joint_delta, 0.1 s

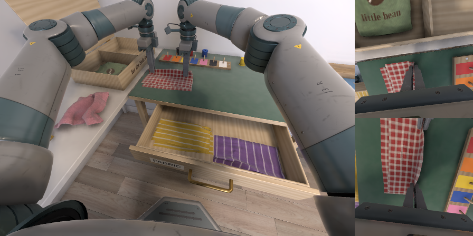R joints 103 -5 -102 41 -72 91 -39, 755 42 827, 0 0 -100, 99 -12 0, 4. L joints 100 24 -94 57 97 -95 -63, 774 226 826, 0 0 -100, 99 -12 0, 5. Torso joints 471. Base. Camera 135 11 1192, 64 8 -76, 12 -99 0

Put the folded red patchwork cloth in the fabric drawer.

R531508511520514524515497 L533506497512522476509496
